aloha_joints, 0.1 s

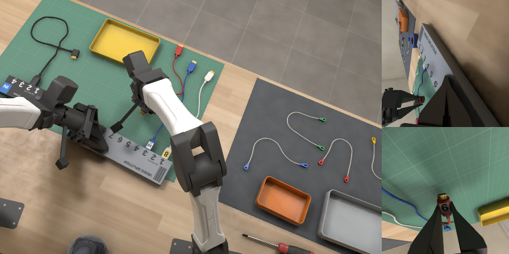R joints 37 31 84 46 109 56, 439 -41 36, 44 -8 -90, 36 93 9, 20. L joints 24 9 140 -5 43 45, 285 40 31, 7 -83 -55, -5 55 -83, 0. Camera -84 -133 1101, 42 -4 -91, 20 -97 14
[0.420, 0.152, 2.446, -0.086, 0.753, 0.791, 0.00, 0.645, 0.544, 1.472, 0.803, 1.904, 0.979, 0.26]

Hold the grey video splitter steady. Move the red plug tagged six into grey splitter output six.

[0.420, 0.152, 2.447, -0.090, 0.753, 0.791, 0.00, 0.642, 0.535, 1.480, 0.811, 1.880, 0.975, 0.20]
